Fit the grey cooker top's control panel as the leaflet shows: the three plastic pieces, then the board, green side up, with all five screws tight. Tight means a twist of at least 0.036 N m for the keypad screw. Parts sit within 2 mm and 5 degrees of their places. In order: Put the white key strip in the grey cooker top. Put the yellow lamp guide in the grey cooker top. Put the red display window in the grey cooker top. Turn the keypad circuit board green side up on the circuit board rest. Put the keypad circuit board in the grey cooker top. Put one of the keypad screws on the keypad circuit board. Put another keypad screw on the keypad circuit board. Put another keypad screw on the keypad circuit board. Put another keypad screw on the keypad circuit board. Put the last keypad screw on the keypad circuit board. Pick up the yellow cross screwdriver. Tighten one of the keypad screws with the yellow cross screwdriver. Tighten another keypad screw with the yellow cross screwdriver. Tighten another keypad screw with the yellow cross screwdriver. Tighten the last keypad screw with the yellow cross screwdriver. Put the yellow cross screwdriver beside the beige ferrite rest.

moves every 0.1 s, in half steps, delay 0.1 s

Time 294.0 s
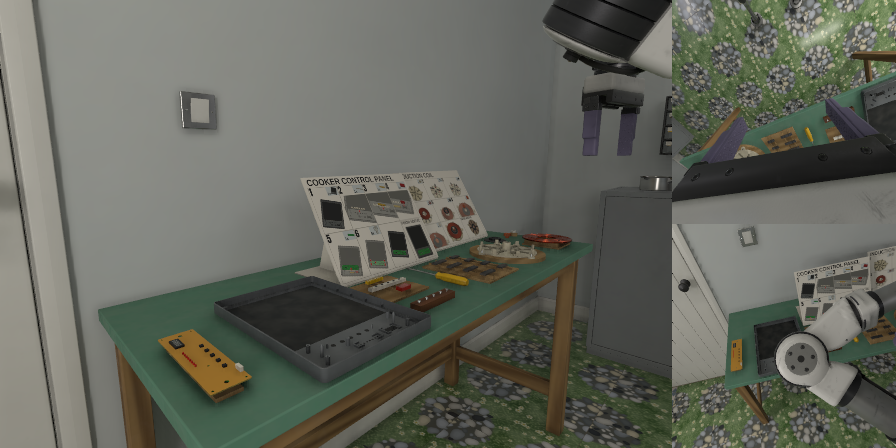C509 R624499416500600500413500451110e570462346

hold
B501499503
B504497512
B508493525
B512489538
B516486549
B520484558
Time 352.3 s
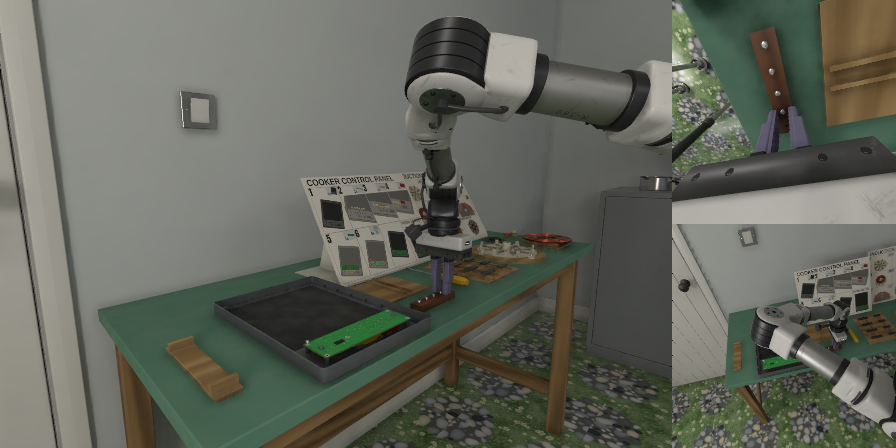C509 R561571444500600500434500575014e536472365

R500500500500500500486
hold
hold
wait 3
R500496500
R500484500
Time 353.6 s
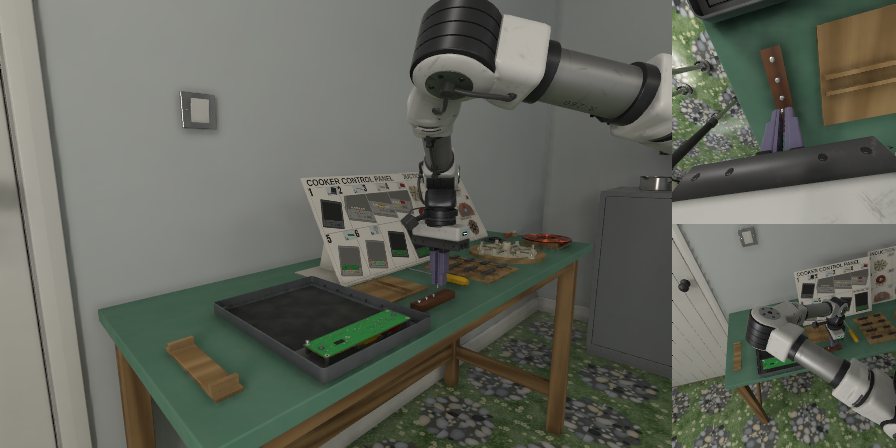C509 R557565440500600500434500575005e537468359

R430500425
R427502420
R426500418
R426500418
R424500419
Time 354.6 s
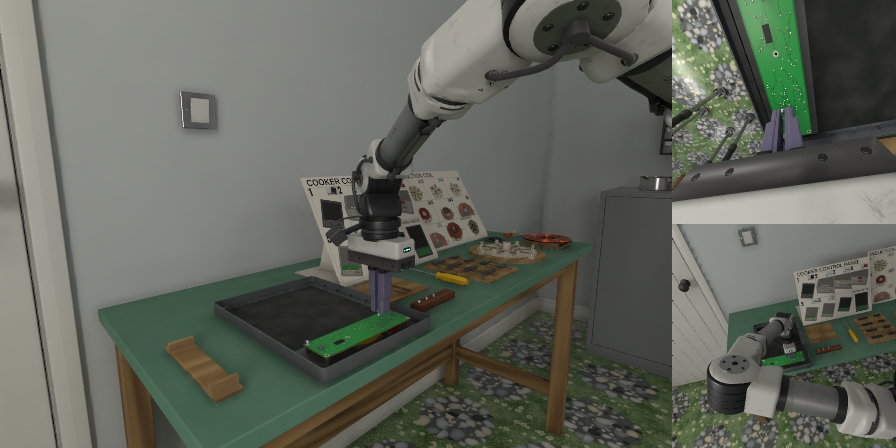C509 R520564400501600500434500575005e546467321

R428500421
R431500426
R447504444
R468506466
R485506483
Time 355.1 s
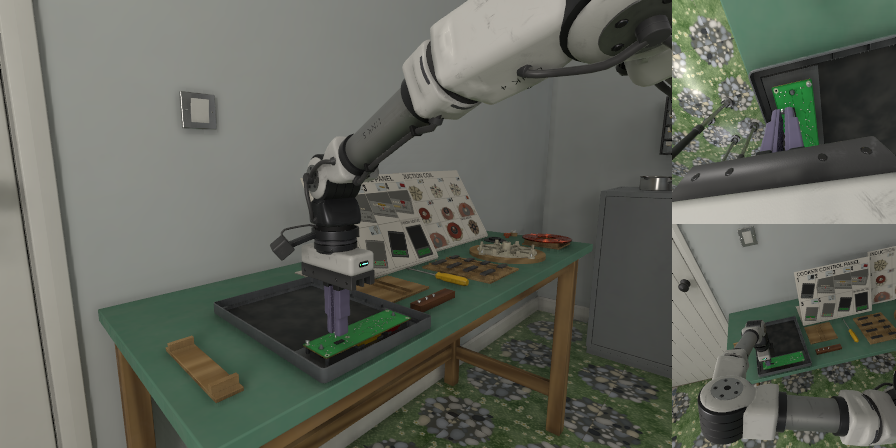C509 R502565381501600500434501575005e550470313

hold
hold
hold
R498504497508500507500
R497508492514500512500
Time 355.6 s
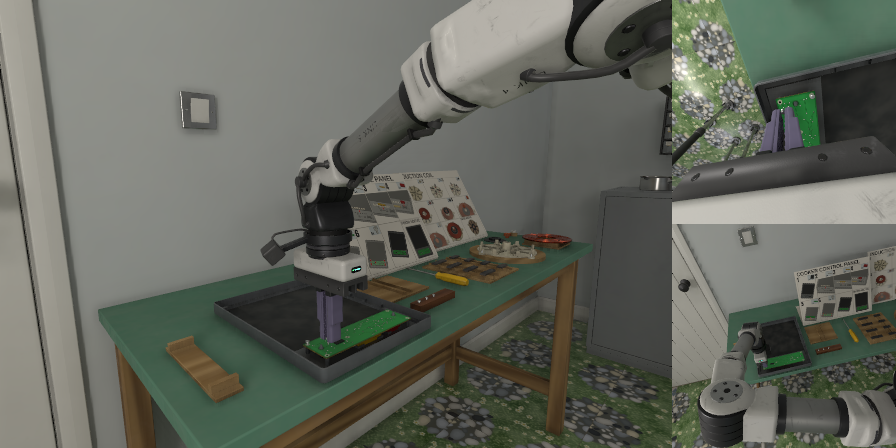C509 R500565379500600500434500575005e550471312

R499512491514500512500
R499512496509500509500
R499514498
R499512498501500502500
R499510498
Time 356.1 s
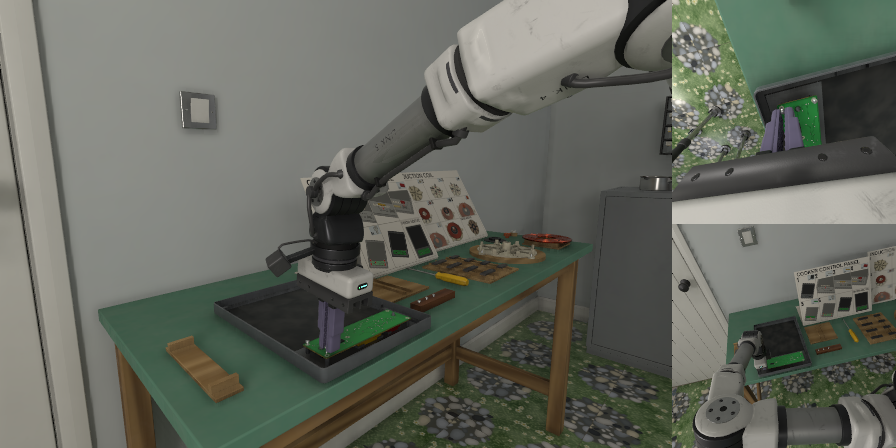C509 R500569378493599508435489575005e554472306

R500506500
R500504500
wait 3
R499502498500500500510
R499502498500500500509
hold
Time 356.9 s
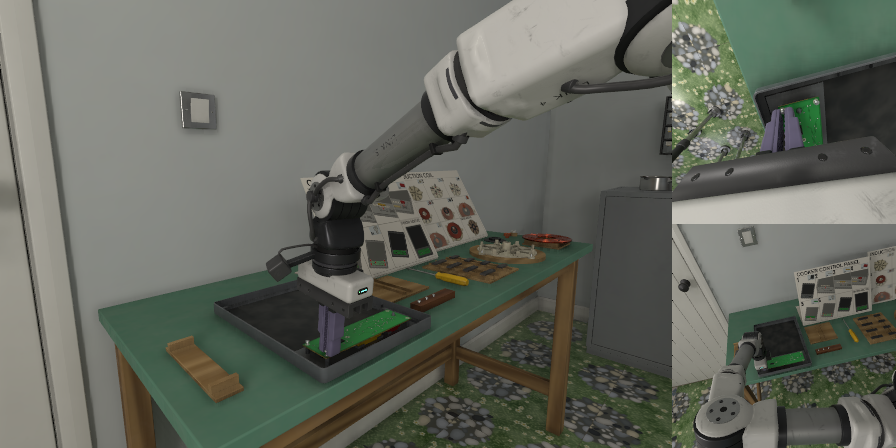C509 R500570378493599509435489575005e554473306

hold
hold
R501498502
R502492503
R504478505
R517474520
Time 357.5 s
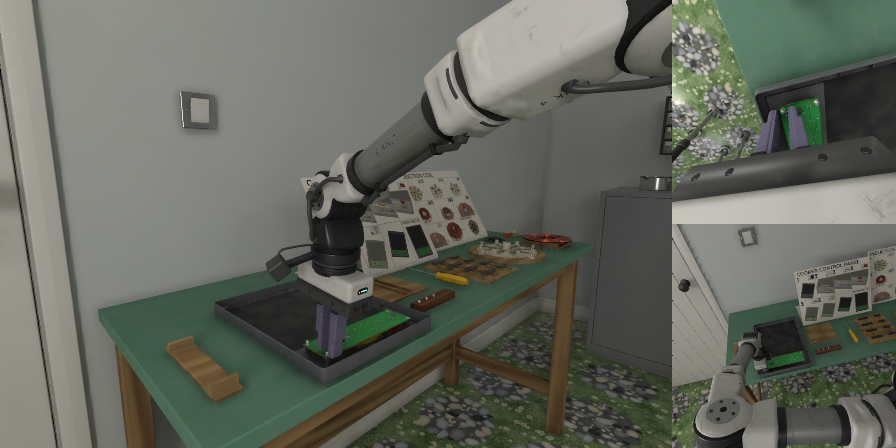C509 R500569378493599508435489575014e554473306

R540484545499500498500
R561496567498500497500
R568502577495500496500
R570500580
R573500583498500497500
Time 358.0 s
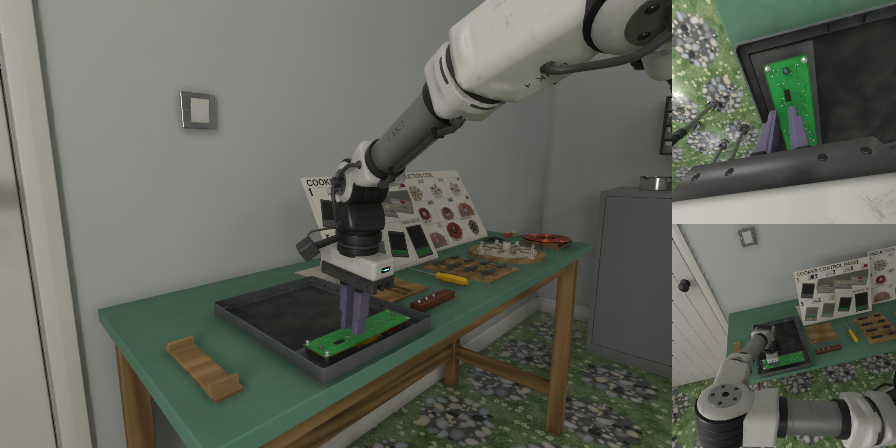C509 R511566390494600507435491575014e551468312

R576500583498500497500e470498557
R576500583496500495500e467504564
R577500585496500495500
R574500585
R574500585496502498500
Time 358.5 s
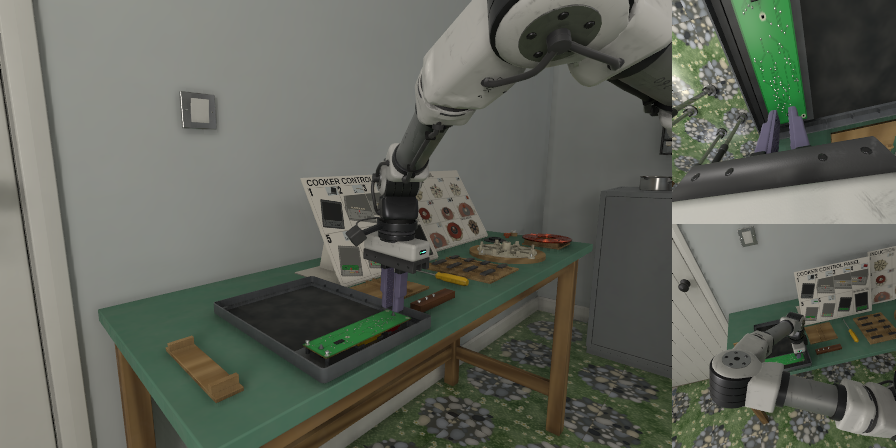C509 R530566411497600504434495575014e543467327

R574500585495500496500
R576500583496500495500
R572500581498500497500
R561498570
R544498550499500498500
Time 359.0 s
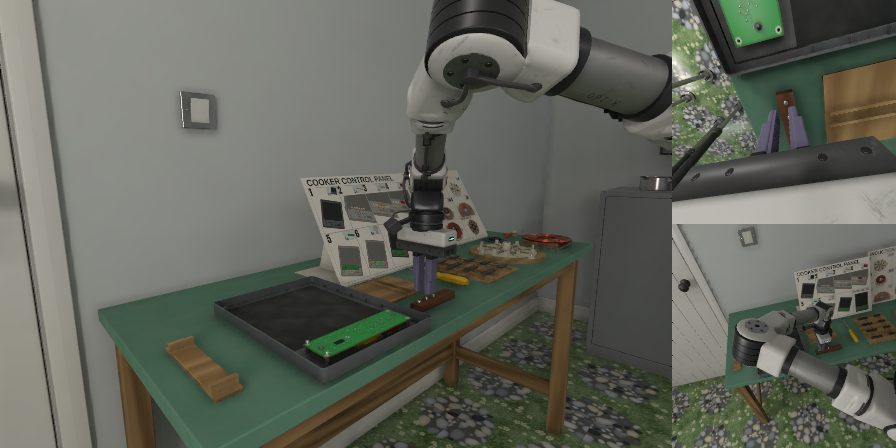C509 R550566432499600501434499575014e538468350

R526500528
R511500512
hold
hold
R500512500
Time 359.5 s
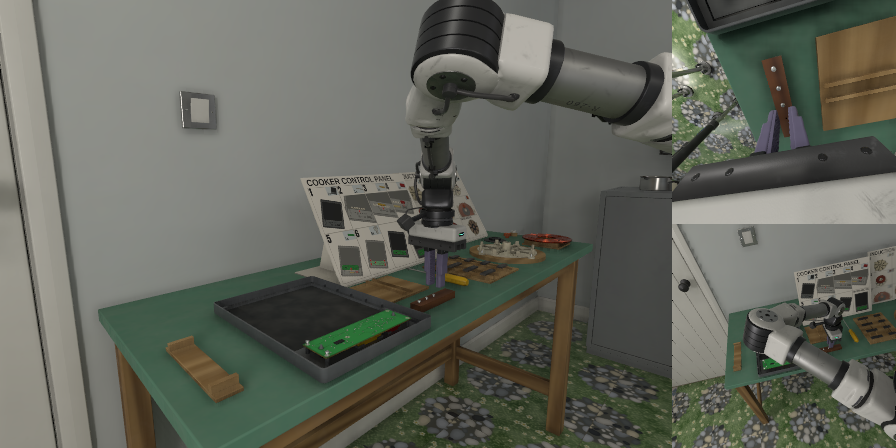C509 R556566439500600500434500575014e537469358

R500522500
R500528500499500498500
R500524500
R500516500
hold
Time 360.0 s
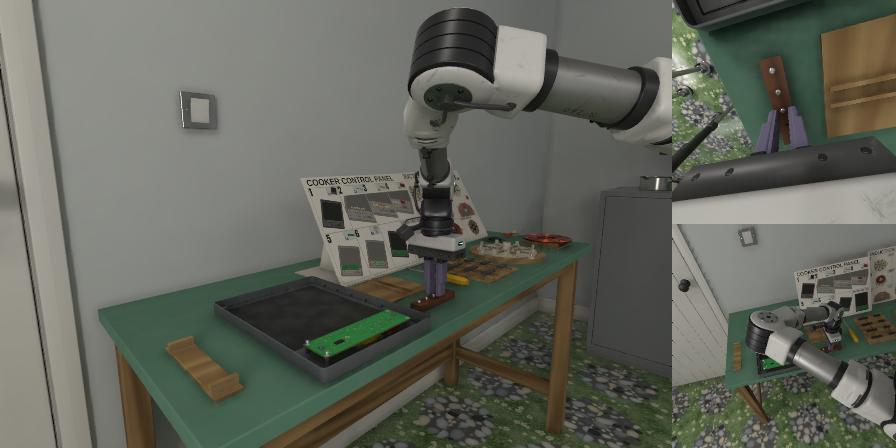C509 R556571439500600499434501575014e536472360

hold
hold
R500500500500500500486
hold
hold
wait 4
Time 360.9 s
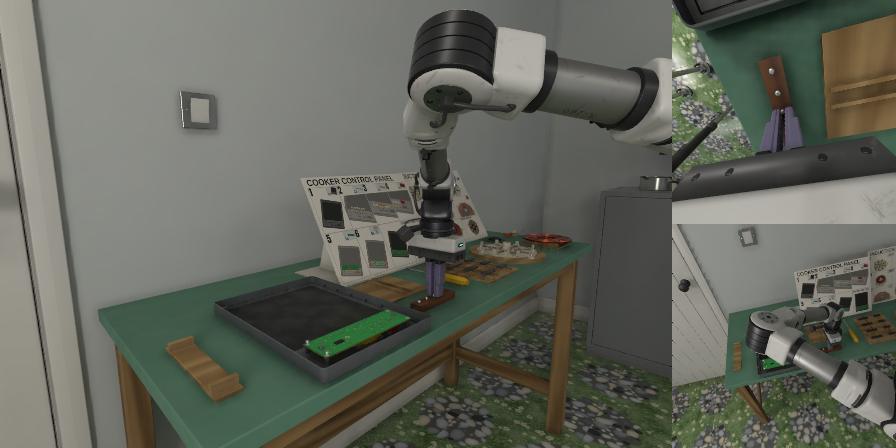C509 R556571439500600499434501575005e536472360

hold
R500492500
R500478500
R491468491
R474468477
R455476461
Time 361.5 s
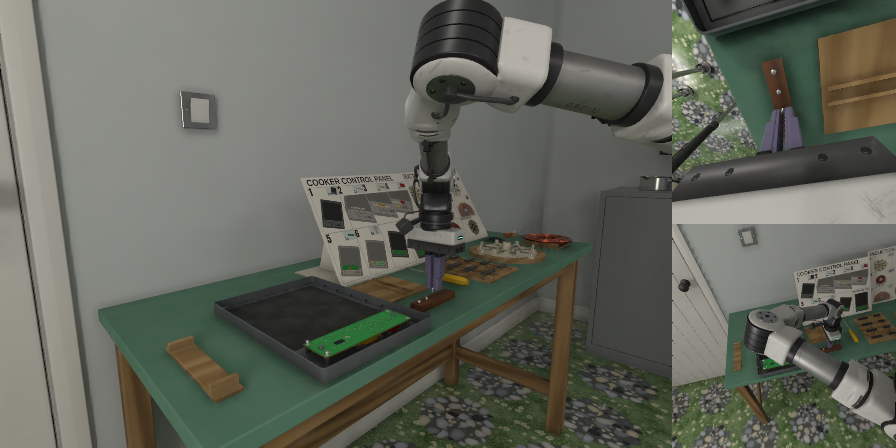C509 R555567438500600499434500575005e537470358

R437488452
R429496443
R422500438
R422500438
R424500439
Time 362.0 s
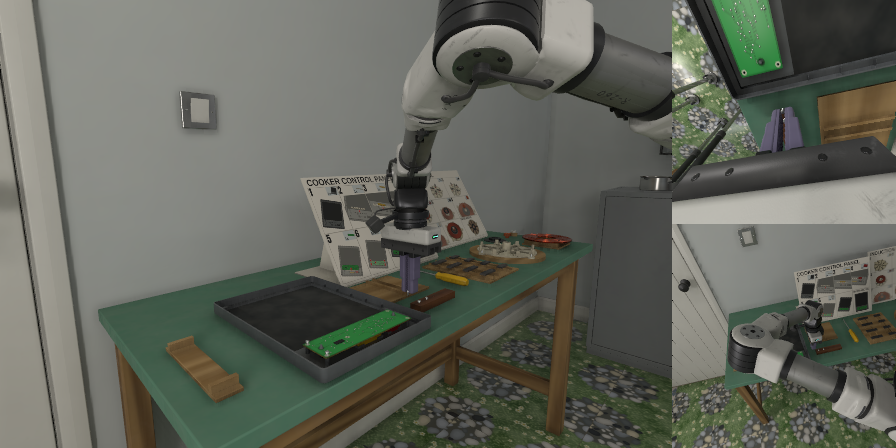C509 R537564425501600499434501575005e539468343

R435502448
R454506464501500502500
R476508480
hold
hold
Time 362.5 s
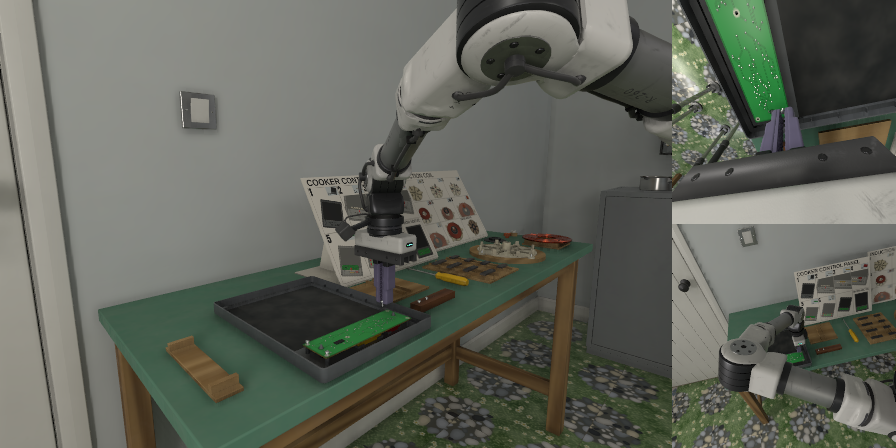C509 R525565415500600500434500575005e541469333

hold
R509504509501500502500
R516508515504500502500
R517512517504500502500
R512514513502500503500
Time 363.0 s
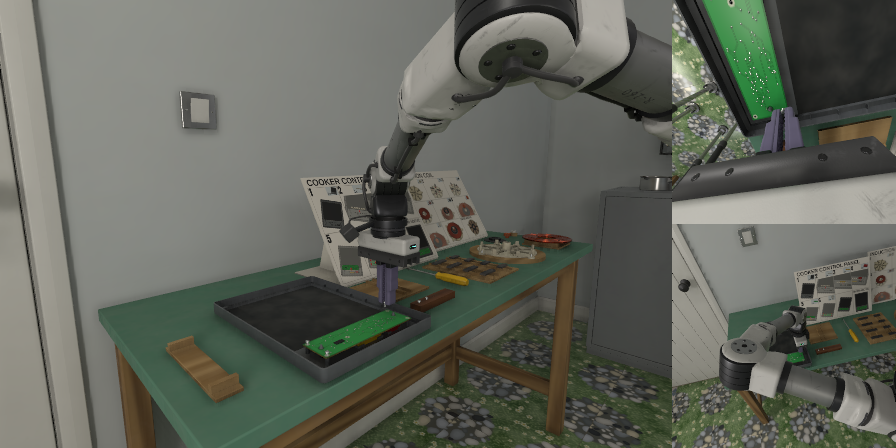C509 R527566417499600502434498575005e541469334

R506514508501500502500
R501512502
R500510500
R500508500
hold
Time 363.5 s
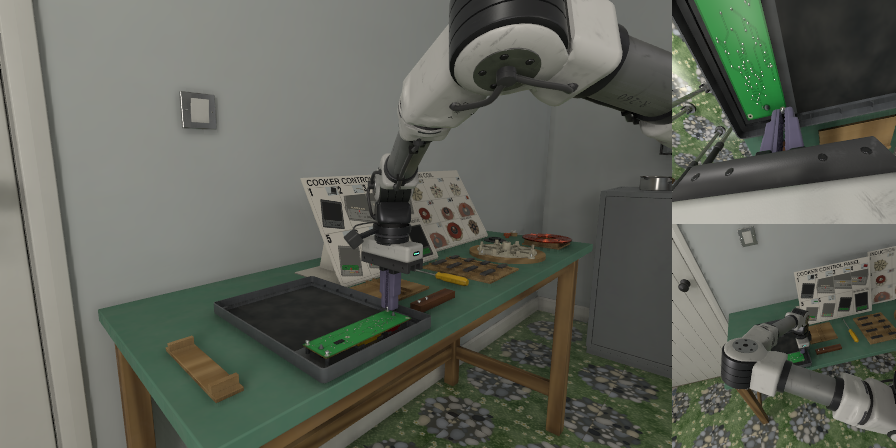C509 R528569418498600502434497575005e540471335

hold
hold
R500500500500500500510
R500500500500500500509
hold
hold
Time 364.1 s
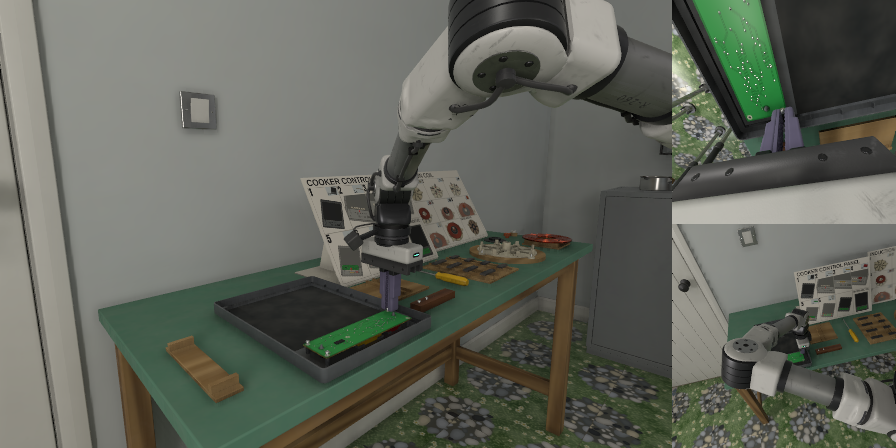C509 R528570418498600502434497575009e540471335

R500492500
R500482500
R514478509
R536484526499500498500
R555492542
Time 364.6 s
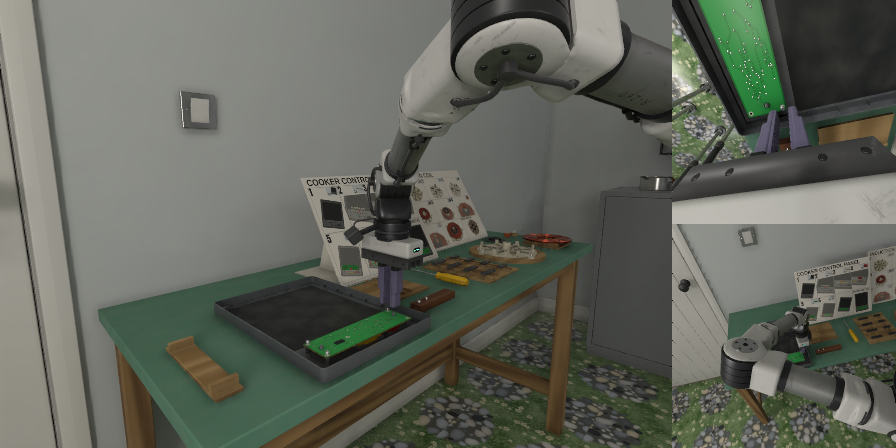C509 R529567419498600502434497575014e540470335

R565496549496500498500
R568498552
R568498552498500497500
R558500542
R541500529
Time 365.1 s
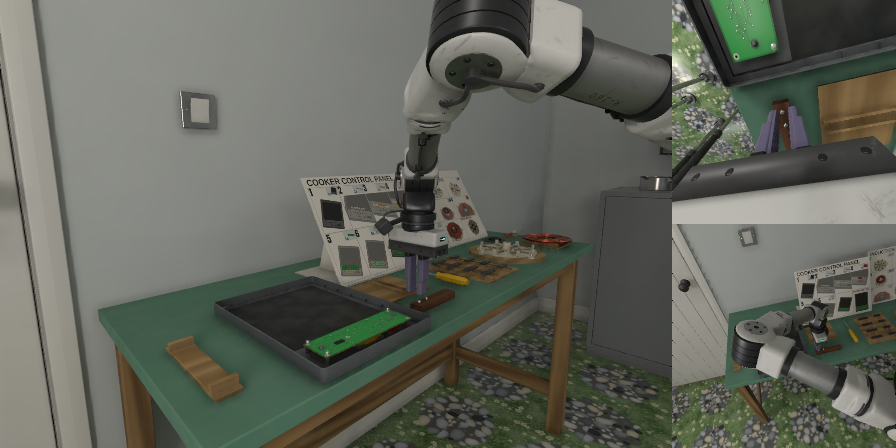C509 R545566431500600500434500575014e538468348

R523500518
hold
hold
hold
R502510499e497514500
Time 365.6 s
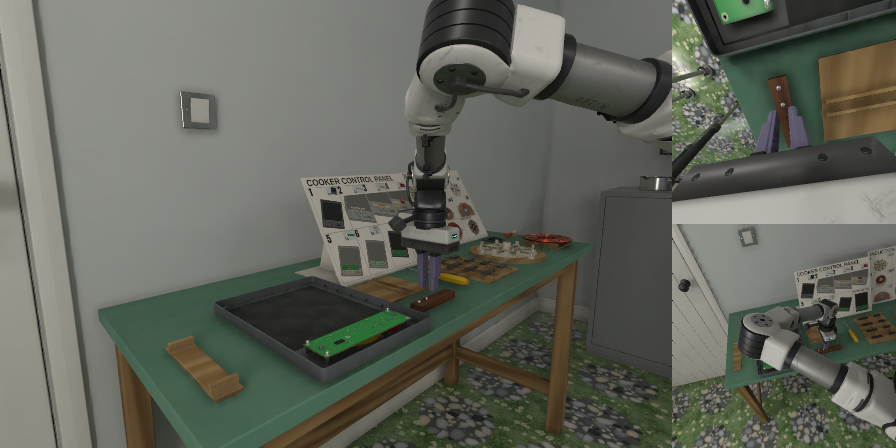C509 R551566435500600500434500575014e537469353

R502522499
R500528500
R500524500
R500516500
hold
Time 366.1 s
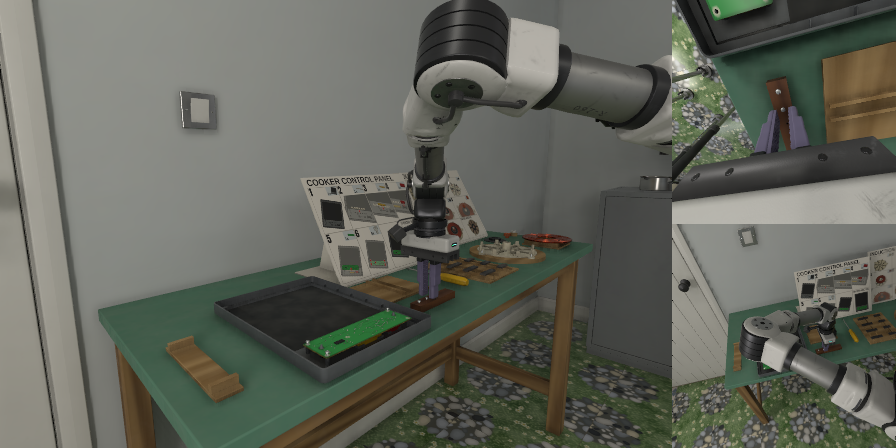C509 R551570435500600500434500575014e536472354

hold
hold
R499500498498500501486
hold
hold
hold
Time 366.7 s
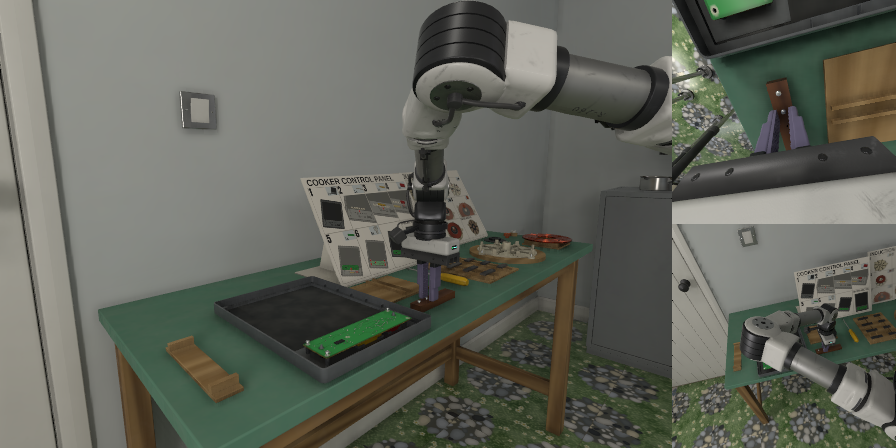C509 R551571435500600499434500575014e536473354

hold
hold
R500490500
R500474500
R491466487
R476470463
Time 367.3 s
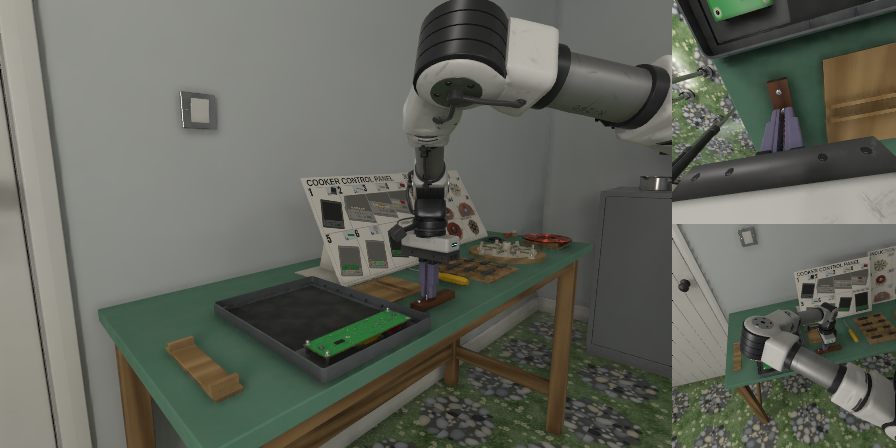C509 R551569435500600499434500575005e537471354

R460480438
R449490423
R443498415
R442500411
R448502422
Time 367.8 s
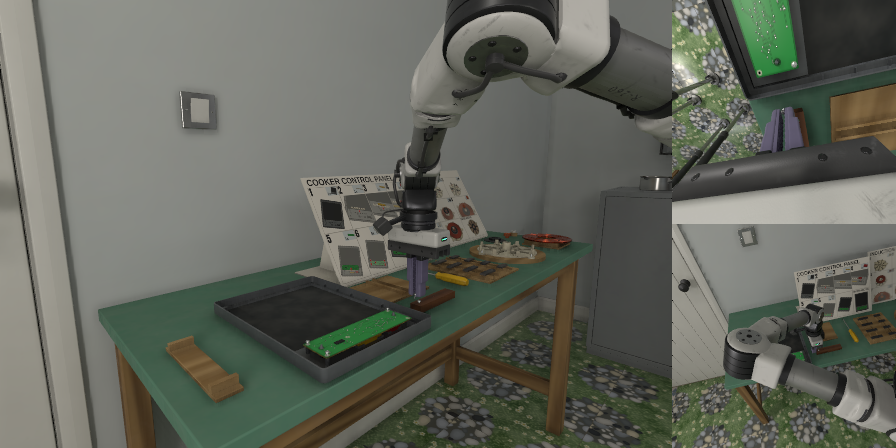C509 R541564420500600500434500575005e540467337

R462506444500500500500
R480508470
R492504489
hold
hold
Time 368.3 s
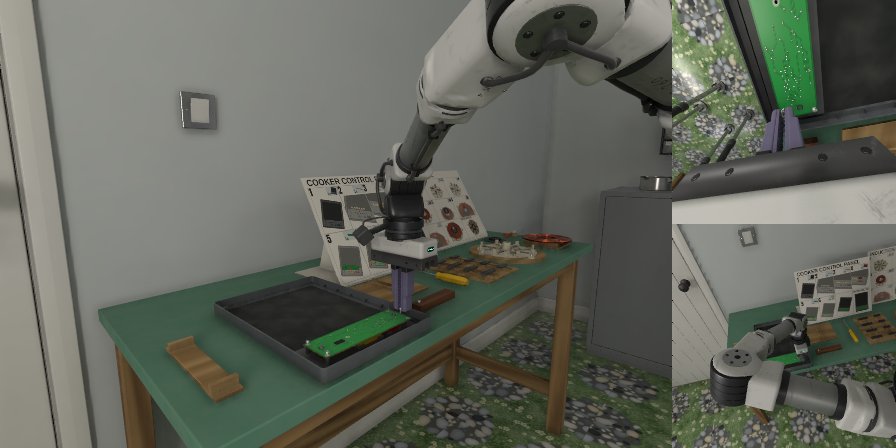C509 R532565407500600500434500575005e544467326

R500500500
R505502504499500498500
R514506509496500495500
R519510513494500495500
R518514511494500495500
R513514508
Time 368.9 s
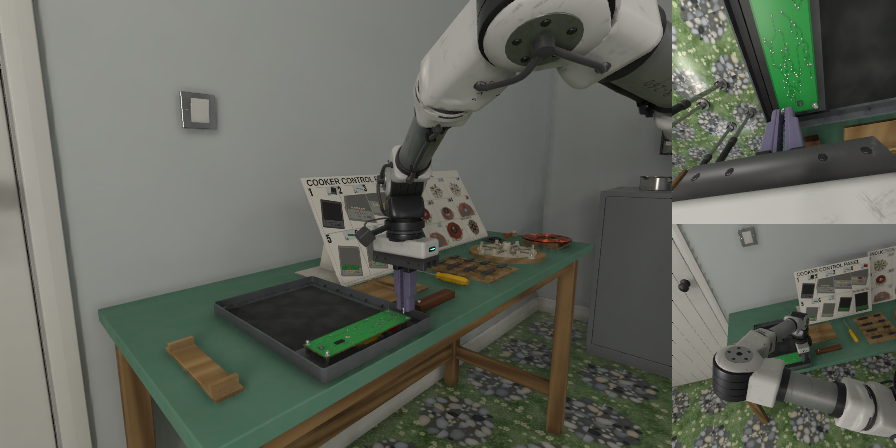C509 R534566409502600497434504575005e543467329

R505512504499500498500
R501510502
R500508500
R500506500
hold
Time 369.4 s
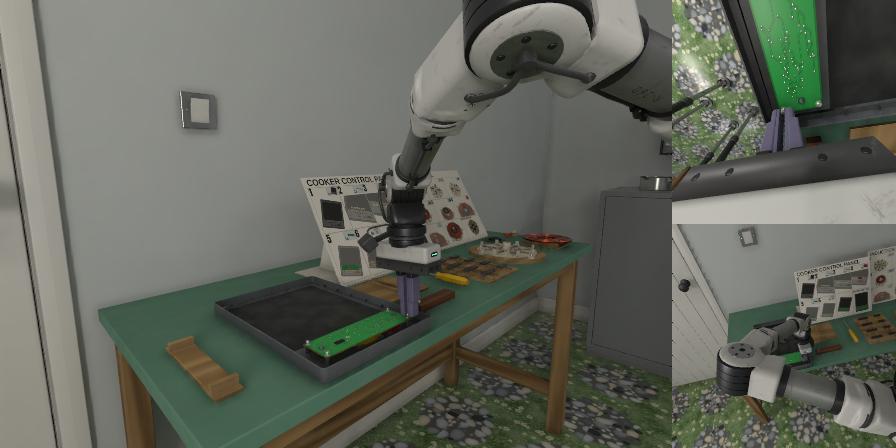C509 R536569410504600495434506575005e541469331

hold
hold
hold
R500500500500500500510
R500500500500500500509
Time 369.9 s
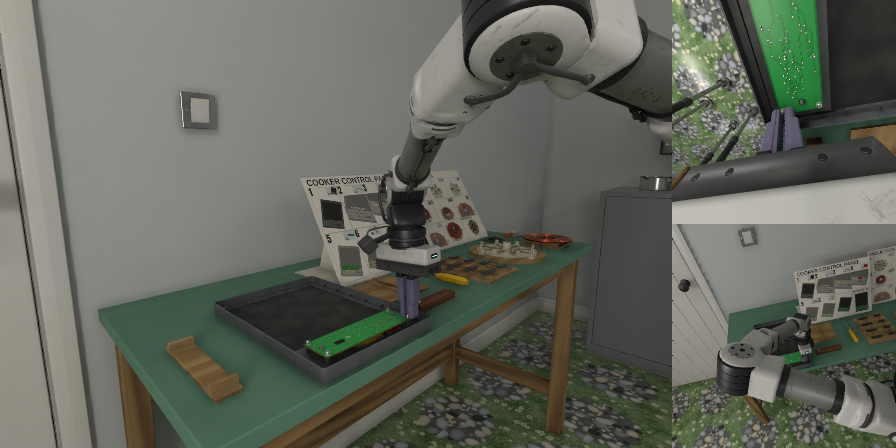C509 R536570410504600495434506575005e541470331

hold
hold
hold
hold
R501492502
R502480503
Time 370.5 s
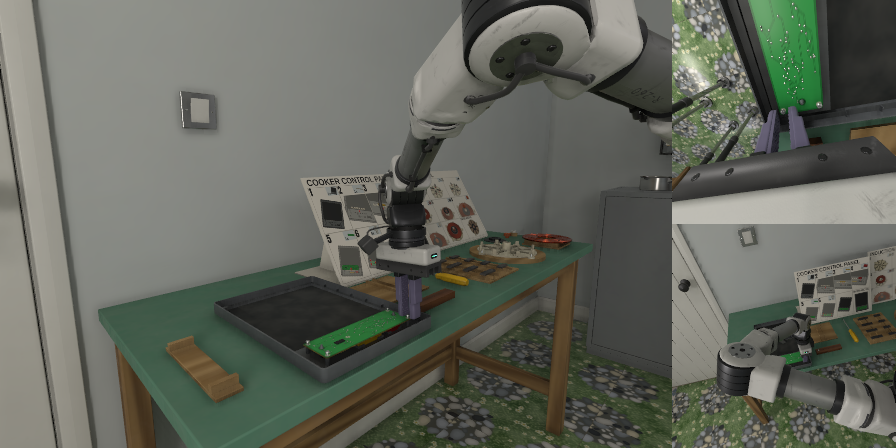C509 R536570410504600495434506575014e541470331

R510476520501500502500
R525484551504500502500
R537494577505500504500
R541498587504500505500
R534498574502500503500
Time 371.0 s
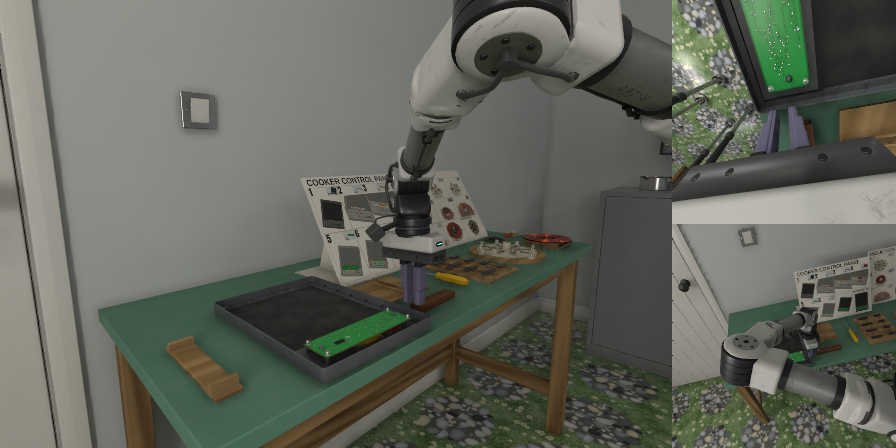C509 R541566419503600498434504575014e540468338

R524498554504500502500
R514500529
R507500512
hold
hold
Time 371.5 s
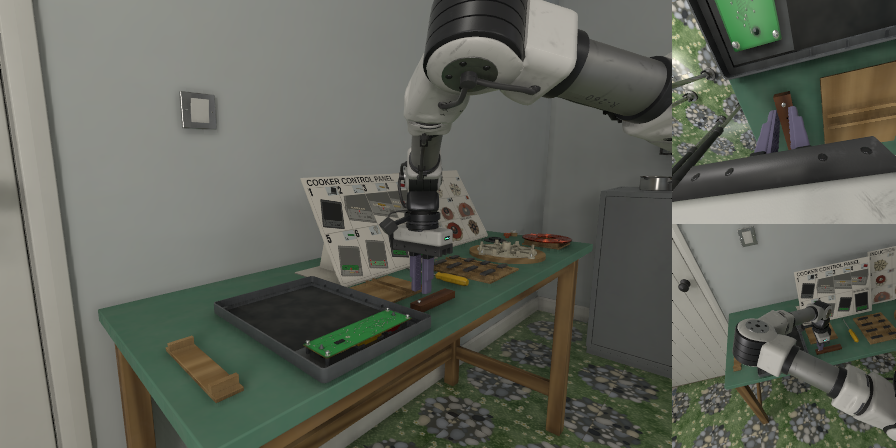C509 R547566431501600500434501575014e538469348

hold
R499510498
R499522498
R499528498
R500524500
R500514500
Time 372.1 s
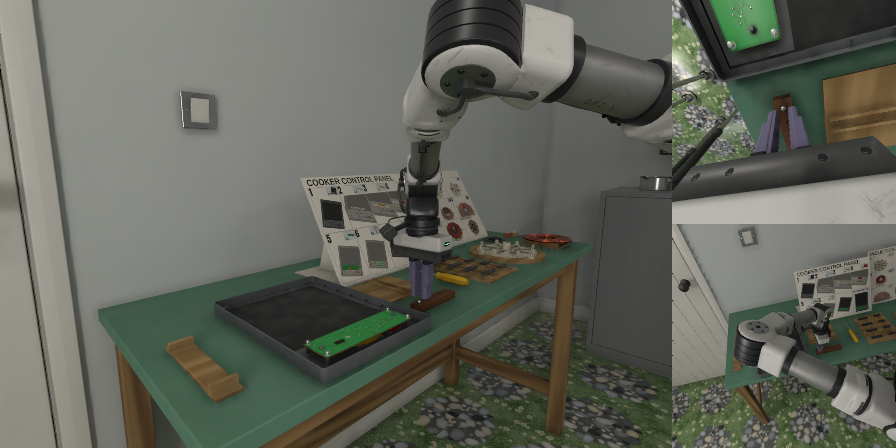C509 R546569430501600500434501575014e537471349

R500506500
hold
hold
R500500500500500500486
hold
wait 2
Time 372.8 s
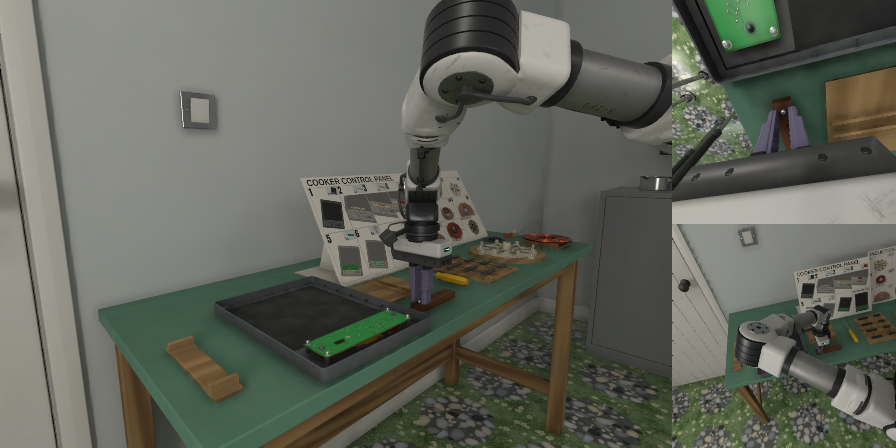C509 R546571431501600500434501575014e537472349

hold
hold
R500498500
R500486500
R496472498
R481466481
